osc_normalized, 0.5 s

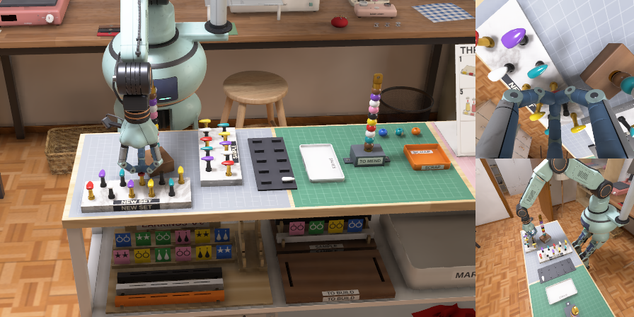R 559 -18 58, 0 0 -100, -50 86 0, 0, tips 0 -6 131, 6 3 132, -5 3 131. Base. Camera 1926 93 965, -84 8 -54, 8 100 1

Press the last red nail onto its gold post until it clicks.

[0.002, 0.006, 0.054, 0.000, 0.000, 0.000, 0.59, 0.000, -0.228, 0.115, 0.249, 0.145, 0.187, -0.251, 0.143, 0.189, 0.000, 0.000, 0.000]
